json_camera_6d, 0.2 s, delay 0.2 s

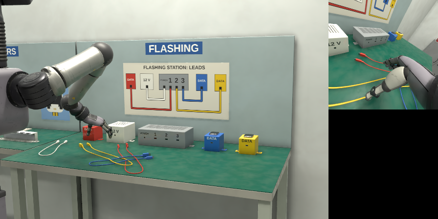R -283 106 1723, 5 82 57, 100 -2 -6, 81, tips 13 -10 103, 18 89 104, 3 90 105, -10 90 102. Base. Camera 452, -2 -99 -15
{"arm": {"position": [-0.283, 0.106, 1.723], "rotation": [0.034, -0.574, 0.818, 0.998, -0.020, -0.056], "gripper": 0.081, "thumb": [0.013, -0.010, 0.103], "index": [0.018, 0.089, 0.104], "middle": [0.003, 0.090, 0.105], "ring": [-0.010, 0.090, 0.102]}, "base": [0.000, 0.000, 0.000]}

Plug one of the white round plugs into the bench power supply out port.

{"arm": {"position": [-0.284, 0.106, 1.722], "rotation": [0.034, -0.574, 0.818, 0.998, -0.021, -0.057], "gripper": 0.081, "thumb": [0.013, -0.010, 0.103], "index": [0.018, 0.089, 0.104], "middle": [0.003, 0.090, 0.105], "ring": [-0.011, 0.090, 0.102]}, "base": [0.016, 0.122, 0.049]}
